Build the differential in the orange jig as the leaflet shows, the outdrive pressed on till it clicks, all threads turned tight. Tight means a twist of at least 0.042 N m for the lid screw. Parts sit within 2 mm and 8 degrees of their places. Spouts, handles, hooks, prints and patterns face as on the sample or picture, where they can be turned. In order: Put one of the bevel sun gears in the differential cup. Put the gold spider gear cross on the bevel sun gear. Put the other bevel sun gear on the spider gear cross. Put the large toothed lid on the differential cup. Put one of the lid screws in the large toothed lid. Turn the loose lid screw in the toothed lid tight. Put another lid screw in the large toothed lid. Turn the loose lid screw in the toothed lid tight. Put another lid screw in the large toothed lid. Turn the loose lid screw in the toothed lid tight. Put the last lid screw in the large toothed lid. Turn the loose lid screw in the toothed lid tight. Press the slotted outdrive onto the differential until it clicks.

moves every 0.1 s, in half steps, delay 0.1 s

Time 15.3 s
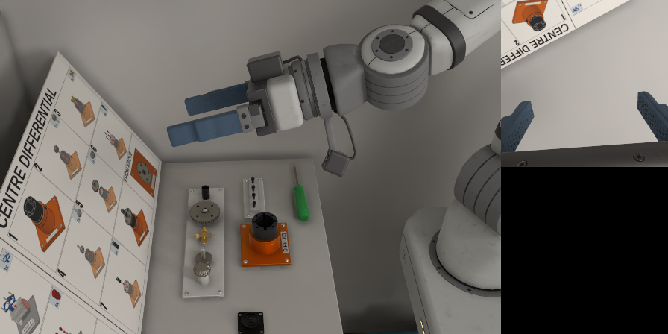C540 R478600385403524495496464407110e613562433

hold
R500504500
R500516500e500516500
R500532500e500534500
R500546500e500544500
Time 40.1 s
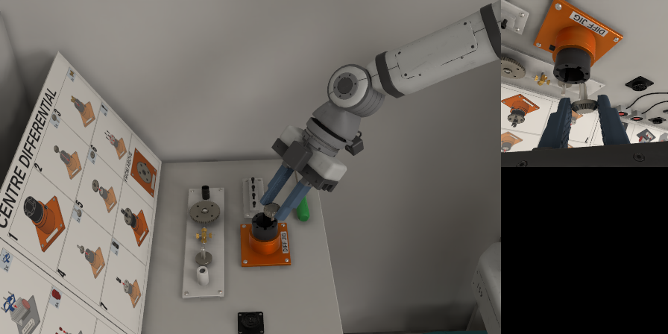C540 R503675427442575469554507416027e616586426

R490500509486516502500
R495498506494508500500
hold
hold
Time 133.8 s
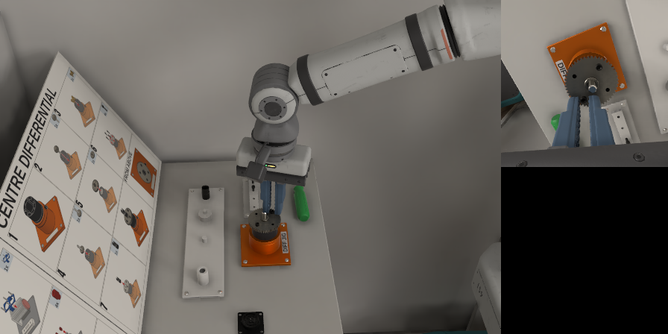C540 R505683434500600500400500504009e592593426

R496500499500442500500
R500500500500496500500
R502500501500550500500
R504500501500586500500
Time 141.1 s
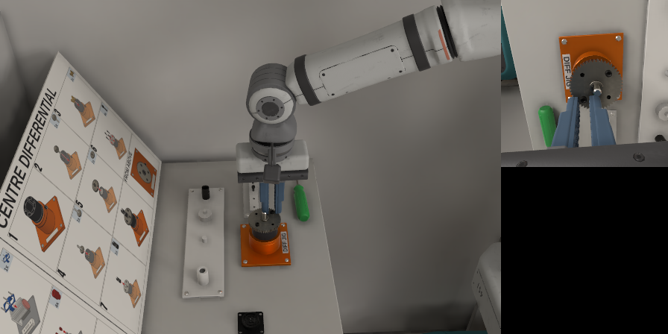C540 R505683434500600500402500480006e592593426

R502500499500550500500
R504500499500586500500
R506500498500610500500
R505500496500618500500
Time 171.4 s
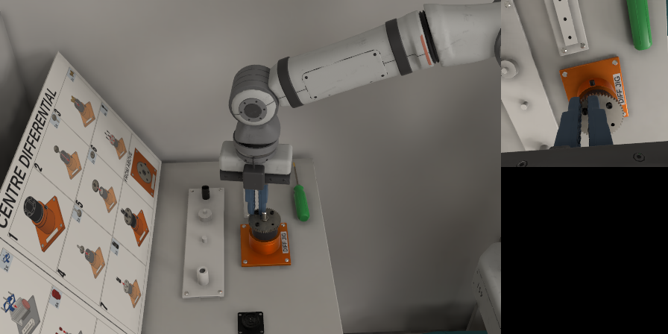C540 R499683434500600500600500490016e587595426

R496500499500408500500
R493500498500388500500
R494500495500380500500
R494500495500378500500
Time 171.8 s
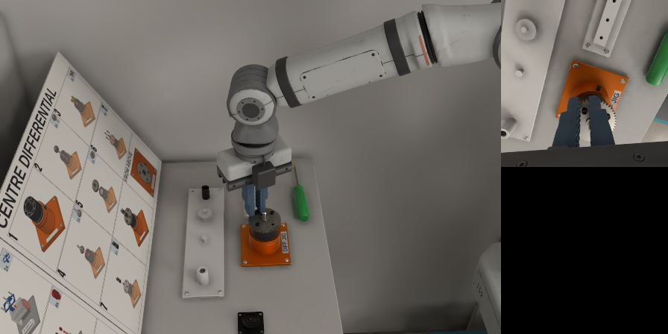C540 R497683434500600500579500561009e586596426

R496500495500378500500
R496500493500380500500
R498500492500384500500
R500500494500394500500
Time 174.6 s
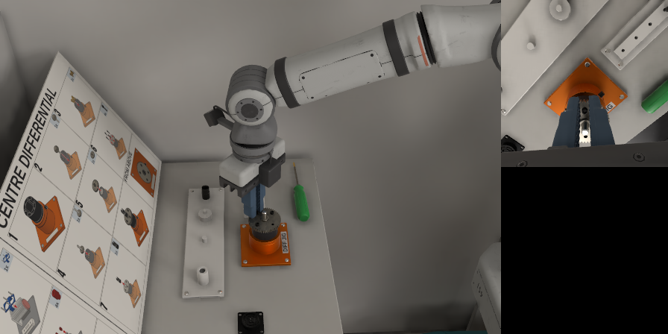C540 R497683433500600500545500589009e585596426

R500500492502384499500
R500500494500396500491
R499500498500440500500
R501498502500494500500
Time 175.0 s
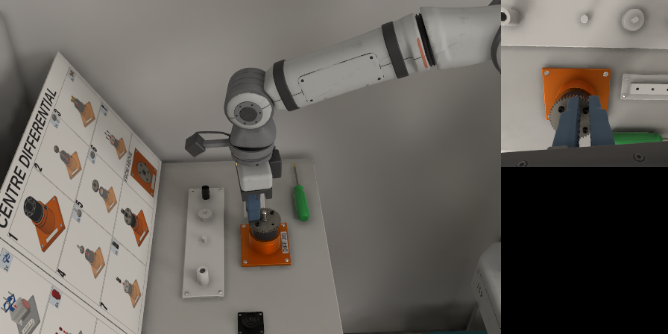C540 R497684432500600500478500598009e585596425

R501498502500550500500
R499498504500588500500
R502498506500608500500
R502498508500616500500
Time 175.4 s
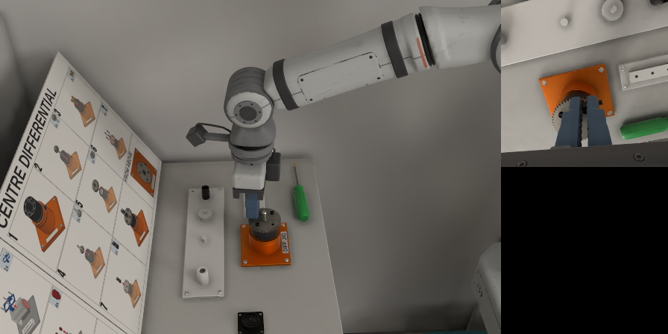C540 R497684433500600500531500595006e585596425

R504498507500620500500
R506498506500622500500
R507498504500622500500
R507498504500616500500
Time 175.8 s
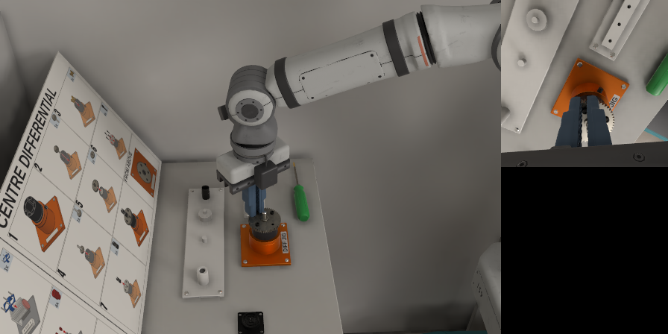C540 R498684434500600500593500536006e586596426

R507498502500598500500
R506498500500570500510
R502498501500512500504
R498498501500452500500
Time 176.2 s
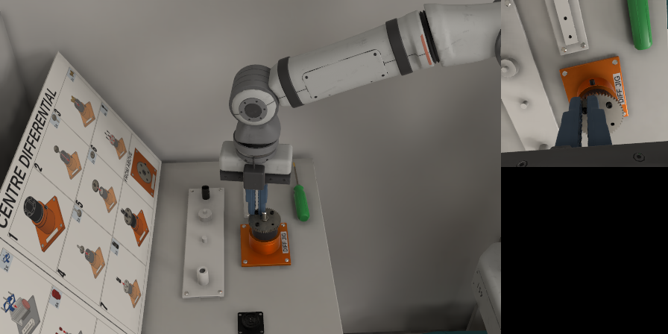C540 R499683434500600500600500491013e587595426

R496500499500408500500
R495500497500386500500
R495500497500380500500
R494500495501378502500
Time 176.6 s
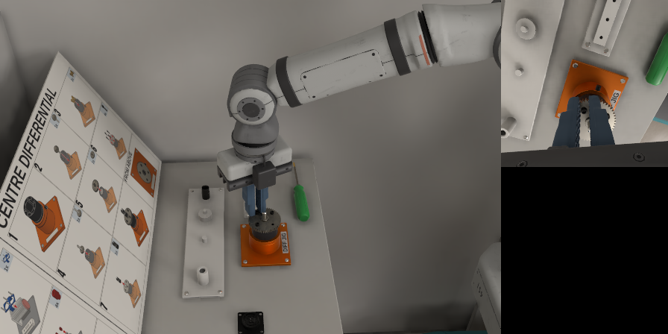C540 R498683434500600500579500561009e586596426

R494500494501378502500
R498498492502380499500
R498500494502384499500
R500500494500396500491
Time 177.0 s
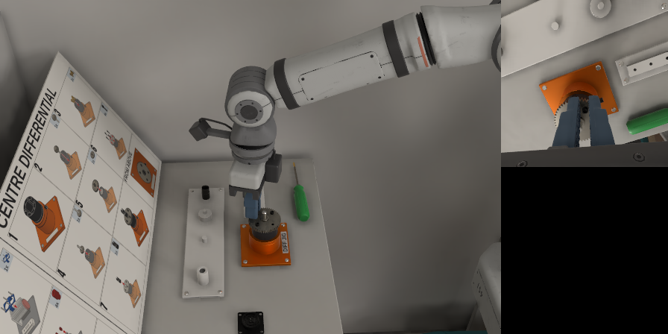C540 R497683432500600500504500600009e585596425

R501500498500440500500
R500500500500494500500
R501500502500550500500
R501500504500588500500
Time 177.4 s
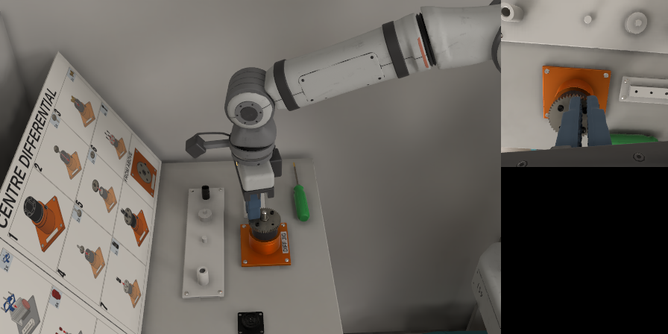C540 R497683432500600500493500600006e585596425

R502500506500608500500
R504500507498616501500
R504500507498620501500
R506500506500622500500
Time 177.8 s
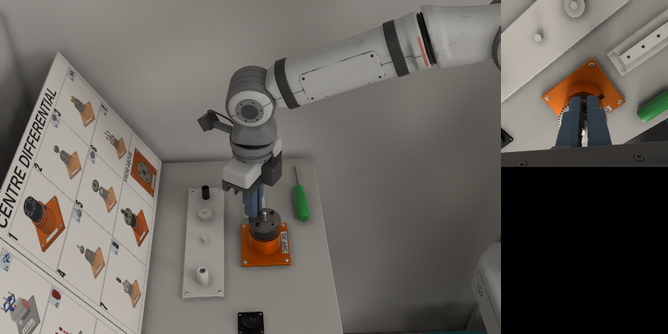C540 R497683434499600500568501573006e586596426

R507500504499622498500
R507500504499618498500
R507500502500600500500
R506500500500570500510
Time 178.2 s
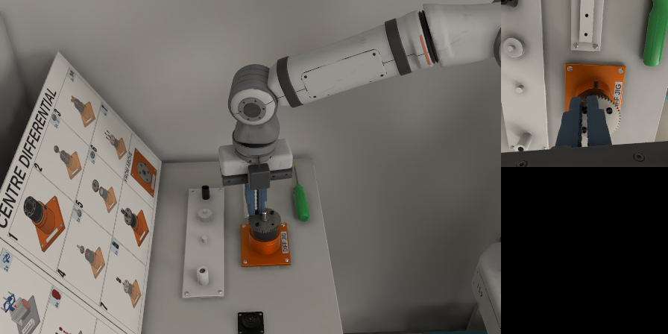C540 R498683434500600500600500499006e587595426

R502500501500510500505
R498500501502450499500
R496498499502406499500
R493498498500386500500
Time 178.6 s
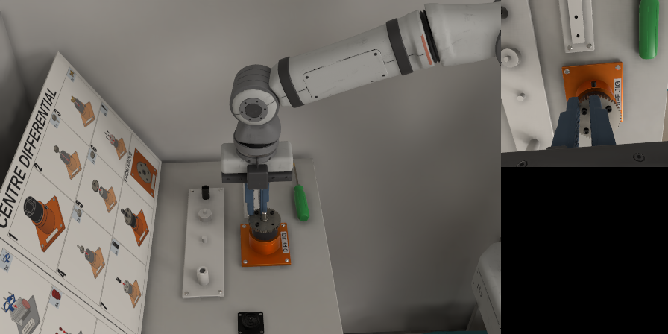C540 R498683434500600500597500522011e586595426

R495500497500380500500
R494500495500380500500
R496500493500378500500
R498500492500380500500
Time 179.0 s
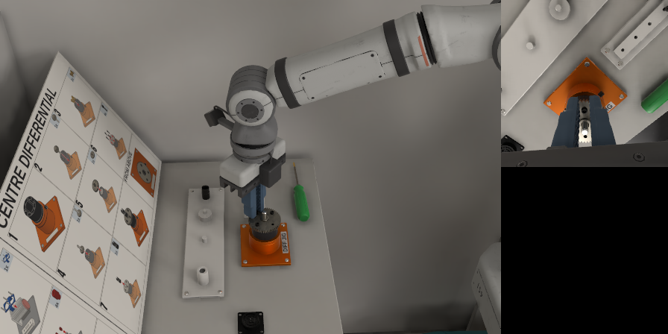C540 R497683433500600500545500589011e585596426

R500500494500384500500
R500498494500394500500
R499498498500432500500
R500500500
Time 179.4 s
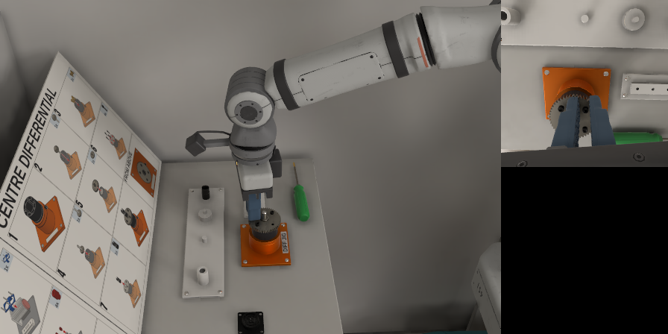C540 R497683432500600500476500597011e585596425

hold
hold
R500500500500508500490
R500500500502520499500
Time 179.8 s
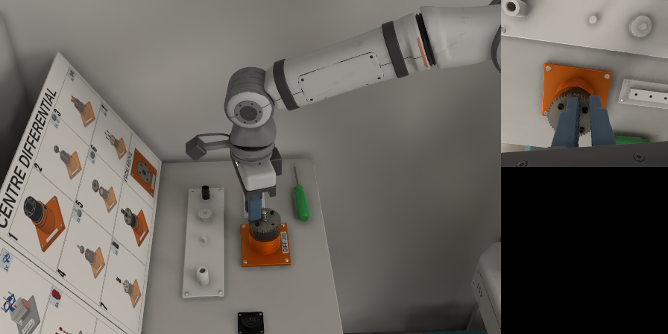C540 R497683432500600500476500597011e585596425

R501500502502554499500
R500500506500588500500
R500498508499608502500
R502498508500616500500
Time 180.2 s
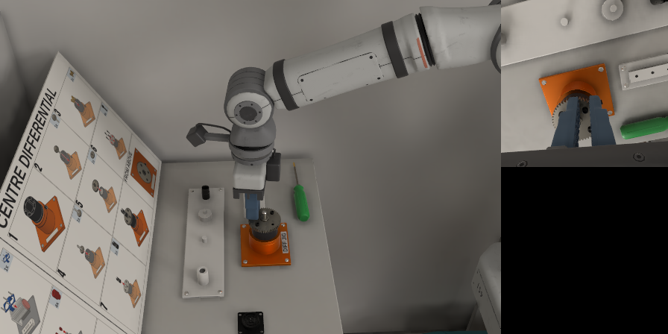C540 R497683433500600500531500595011e585596425

R506498505500620500500
R506500505500622500500
R507500504500622500500
R507500504500616500500
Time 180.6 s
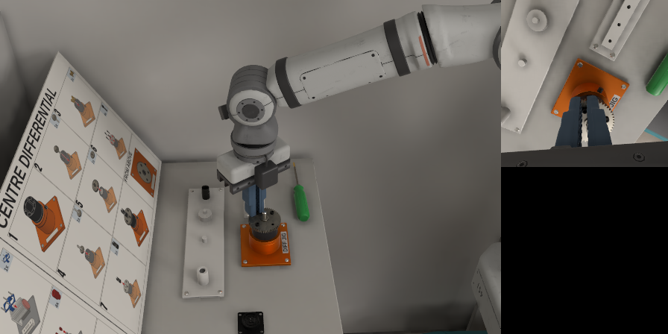C540 R498683434500600500593500536006e586595426

R507500502500598500500
R506500500500570500510
R502500501500510500505
R498500501500450500500
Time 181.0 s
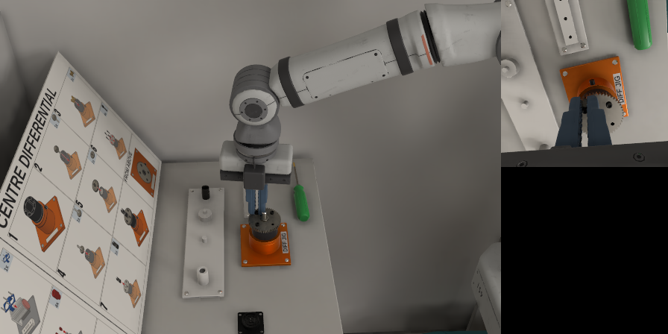C540 R499683434500600500600500491013e587595426

R496500499500408500500
R495500497500388500500
R494498495500380500500
R494498495500378500500
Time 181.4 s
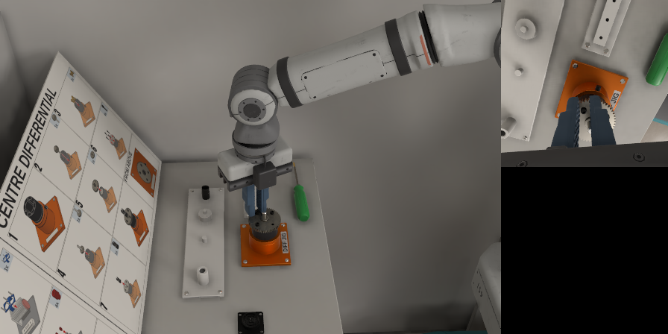C540 R498683434500600500579500561011e586596426

R496500495500378500500
R496500493502380499500
R498500492502384499500
R500500494500396500490
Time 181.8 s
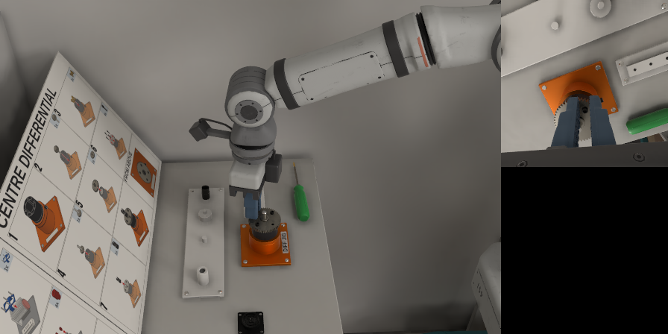C540 R497683432500600500504500600011e585596425

R501500498500442500500
R500500500500494500500
R501500502500548500500
R499500504500588500500
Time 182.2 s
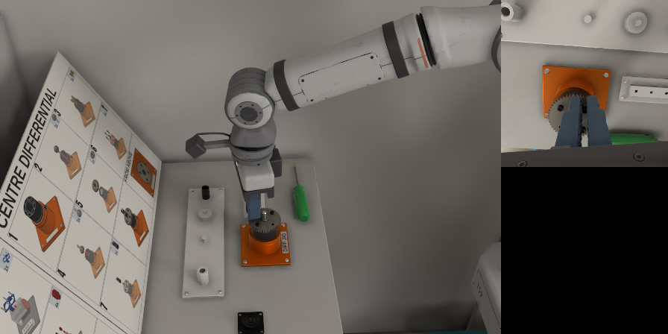C540 R497683432500600500492500600006e585596425

R502500506500610500500
R502500506498618501500
R504500507498620501500
R506500506500622500500
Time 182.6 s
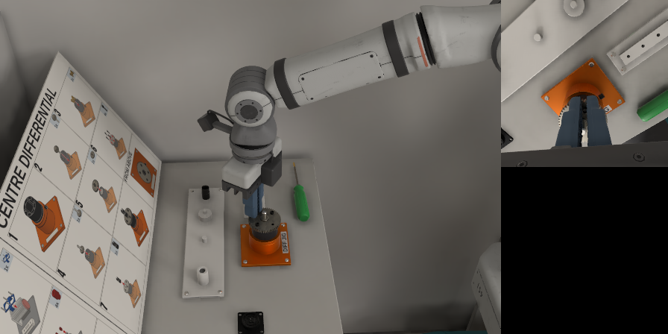C540 R497683434500600500569500573006e586596426

R507500504500622500500
R507500504500616500500
R507500502500598500500
R507500502500570500510
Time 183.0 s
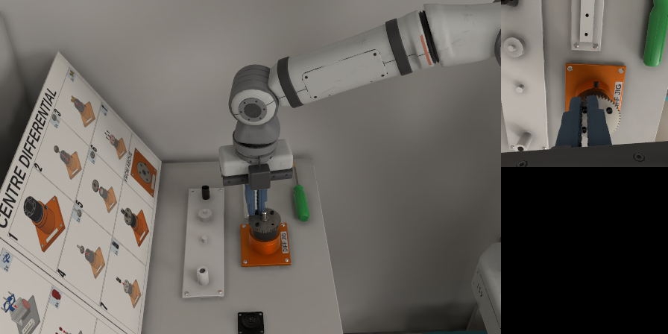C540 R498683434499600500600501500006e587595426

R502498501500510500505
R501498502502450499500
R496498501502408499500
R493500498502388499500
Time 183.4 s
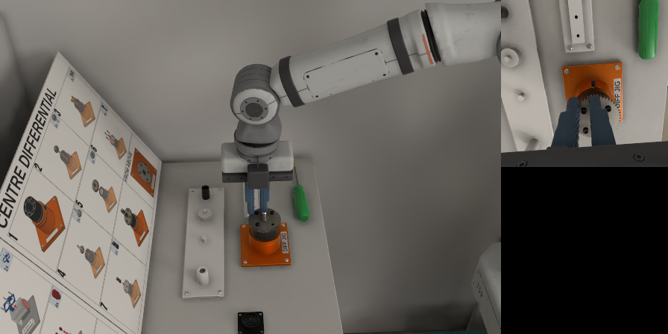C540 R498683434500600500598500522011e587595426

R493500496500380500500
R496500493500378500500
R496500493500378500500
R496500495502380499500
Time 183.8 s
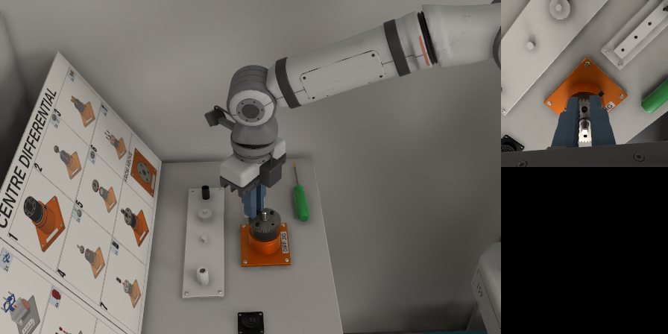C540 R497683433500600500545500589011e586596425

R498500494502384499500
R500500494500396500490
R501500498500440500500
R500500500500494500500
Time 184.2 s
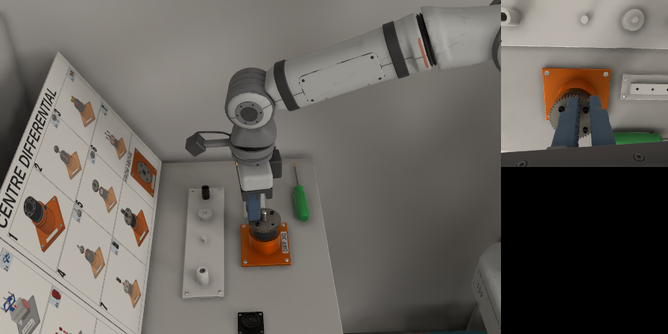C540 R497684432500600500478500598011e585596425

R501498502500550500500
R501498504500588500500
R502498506500610500500
R504498505498618501500
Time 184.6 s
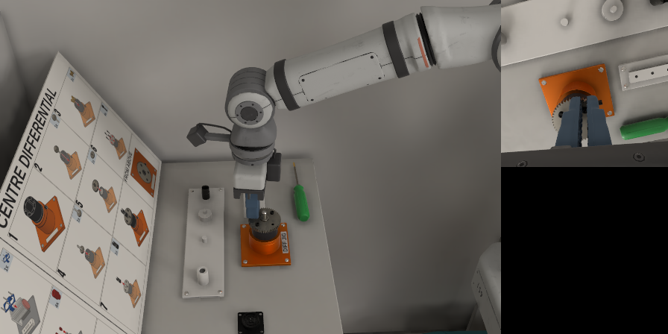C540 R497684433500600501532500595006e585596425

R504498507498620501500
R506498506500620500500
R507498504500620500500
R507498504500616500500
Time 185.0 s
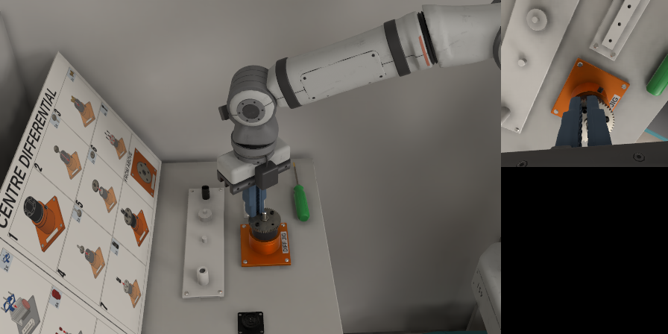C540 R498684434500600500593500537006e586595426

R507498502500600500500
R507498502499572498510
R502498501500510500505
R501498502500450500500
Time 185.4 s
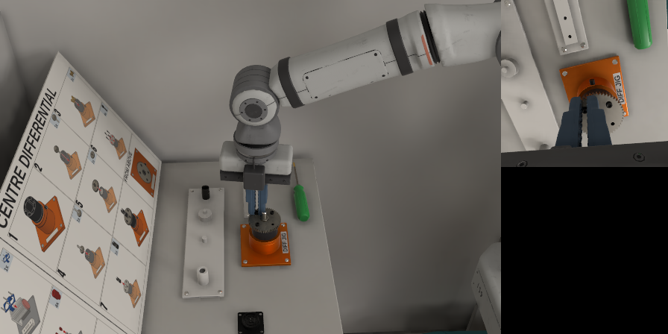C540 R499683434500600500600500491014e587595426

R496500499500408500500
R493500498500388500500
R494500495502380499500
R496500495502378499500
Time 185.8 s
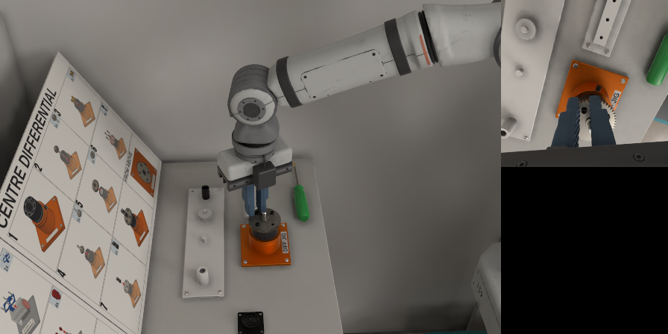C540 R498683434500600500579500561011e586595426

R496500495500378500500
R496500495500380500500
R498500492500382500500
R500500492500394500500
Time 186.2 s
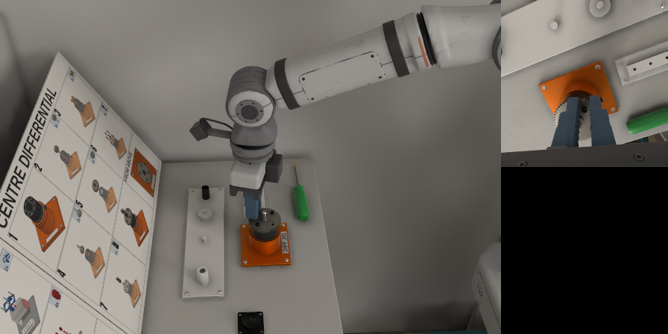C540 R497684432500600500504500600011e585596425

R501498496500434500500
hold
R501500502500496500500
hold
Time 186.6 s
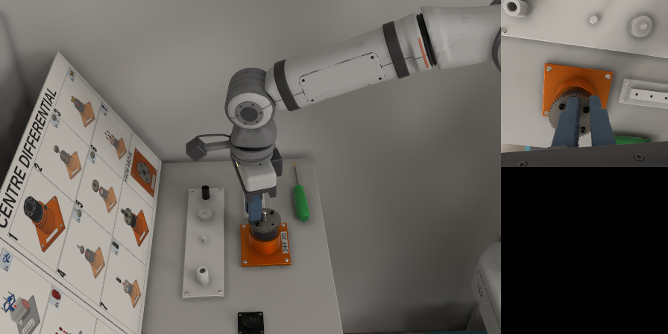C540 R497683432500600500474500597011e585596425

hold
R501500502502508499489
R499500504502522499500
R499500504500554500500
R500500506500586500500
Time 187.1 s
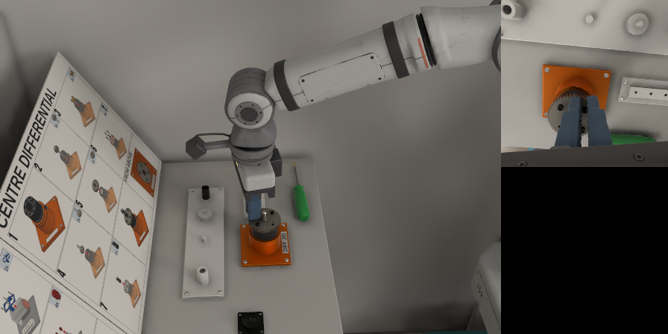C540 R497683432500600500486500599006e585596425

R502500506500608500500
R502500508500618500500
R504500507500620500500
R506500506500620500500
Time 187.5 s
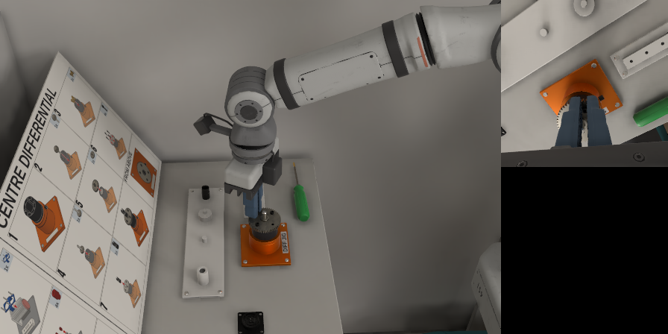C540 R497683433500600500560500580006e585596426

R506500506500620500500
R507500504500618500500
R507500504500600500500
R505498503500570500510
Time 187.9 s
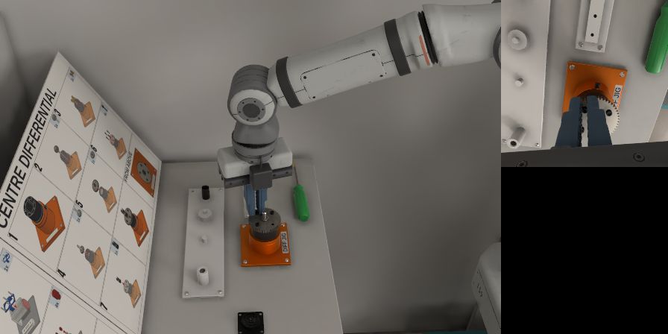C540 R498683434500600500600500507006e587595426

R503498503502510499504
R499498502502450499500
R496498499500408500500
R495500497500388500500
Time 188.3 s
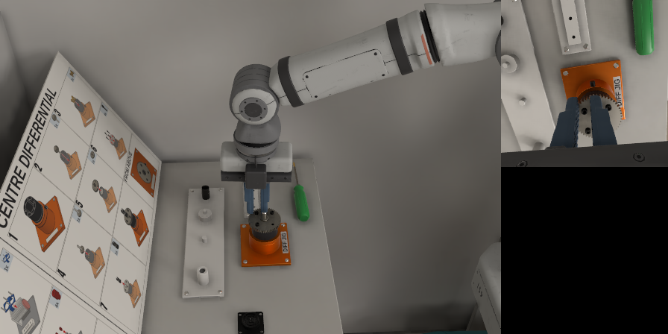C540 R498683434500600500599500512009e586595426

R494500495500380500500
R494500495500378500500
R496500493500378500500
R498500494500378500500
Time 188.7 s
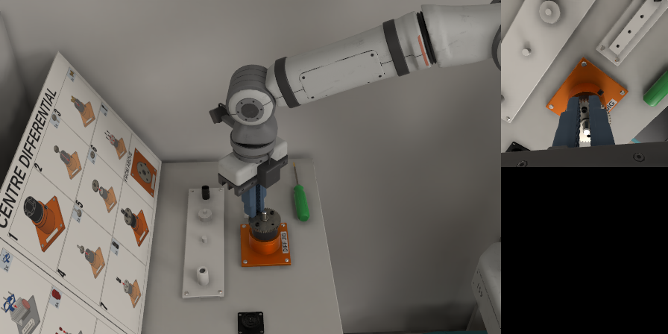C540 R497683434500600500555500584009e585596426

R498500494500382500500
R500500494501396502491
R501500496501442502500
R500498500500496500500
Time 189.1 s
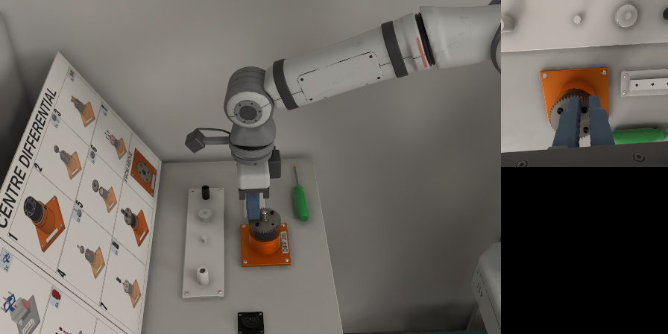C540 R497684432500600500480500598009e586596425

R499500504500550500500
R500500506500586500500
R502500508500608500500
R504500507499618498500
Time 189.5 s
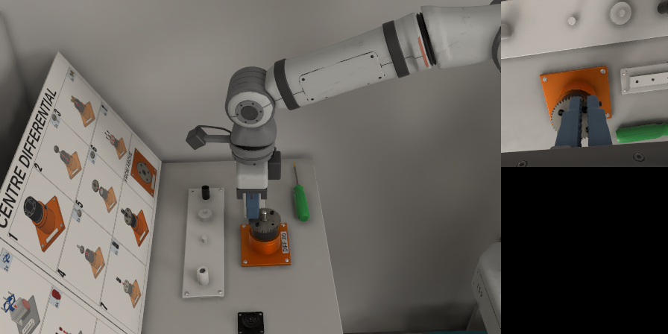C540 R497683433500600500521500598006e586596425

R506500506500620500500
R506500506500622500500
R507500504500620500500
R509500503499616498500
